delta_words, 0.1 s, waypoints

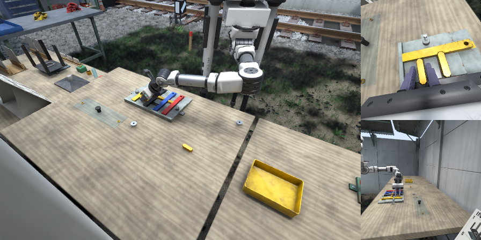R -198 581 777, -56 75 35, 53 0 85, 27. Base. Camera 615, 0 70 72, 100 0 0

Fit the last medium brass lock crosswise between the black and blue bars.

R right 0 tipaway 0 close 3 B500501500
